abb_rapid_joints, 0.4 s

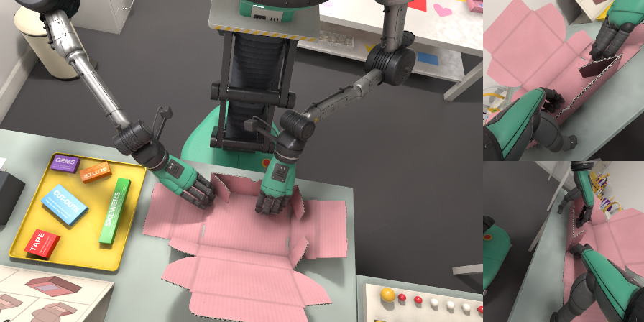R joints 46 57 -77 98 85 -38 -42, 405 -169 763, -1 -4 -100, 33 94 -4, 96, tips 15 -36 106, 19 127 108, 4 130 108, -13 130 104, -31 125 83. L joints 14 27 -49 108 0 -65 43, 415 50 775, 2 1 -100, -97 22 -2, 68, tips 16 -8 124, 21 -95 125, 4 -88 124, -13 -86 122, -28 -88 109. Torso joints 313. Base. Camera 680 -75 1524, -43 7 -90, -6 99 10
T_ROB_R: MoveAbsJ [46.4,57.1,-77.5,97.7,84.6,-37.7,-42.0], vmax, fine, tool0;
T_ROB_R: g_MoveTo 96.0;
T_ROB_R: Set_thumb [14.8,-35.9,106.3];
T_ROB_R: Set_index [19.3,126.8,108.2];
T_ROB_R: Set_middle [3.9,130.3,108.2];
T_ROB_R: Set_ring [-12.7,130.5,104.3];
T_ROB_R: Set_little [-30.9,125.2,83.1];
T_ROB_L: MoveAbsJ [14.2,27.2,-48.9,107.9,0.3,-64.7,43.0], vmax, fine, tool0;
T_ROB_L: g_MoveTo 68.4;
T_ROB_L: Set_thumb [15.6,-8.0,124.3];
T_ROB_L: Set_index [21.5,-94.6,124.7];
T_ROB_L: Set_middle [3.9,-88.1,123.7];
T_ROB_L: Set_ring [-12.8,-86.1,122.0];
T_ROB_L: Set_little [-27.7,-87.7,109.5];
Set_torso [313.1];
Set_base [0.0,0.0,0.0];

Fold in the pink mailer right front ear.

T_ROB_R: MoveAbsJ [49.1,52.0,-78.6,96.8,82.1,-43.8,-42.8], vmax, fine, tool0;
T_ROB_R: Set_thumb [14.9,-36.0,106.2];
T_ROB_R: Set_index [22.5,131.3,106.0];
T_ROB_R: Set_middle [3.8,130.2,108.1];
T_ROB_R: Set_ring [-12.2,130.9,104.0];
T_ROB_R: Set_little [-30.8,124.9,83.4];
T_ROB_L: MoveAbsJ [14.4,27.0,-49.0,106.9,1.1,-64.7,42.6], vmax, fine, tool0;
T_ROB_L: g_MoveTo 63.6;
T_ROB_L: Set_thumb [14.7,-7.6,124.3];
T_ROB_L: Set_index [21.3,-81.3,125.7];
T_ROB_L: Set_middle [4.0,-91.1,127.2];
T_ROB_L: Set_ring [-12.9,-86.3,122.1];
T_ROB_L: Set_little [-27.8,-87.9,108.9];
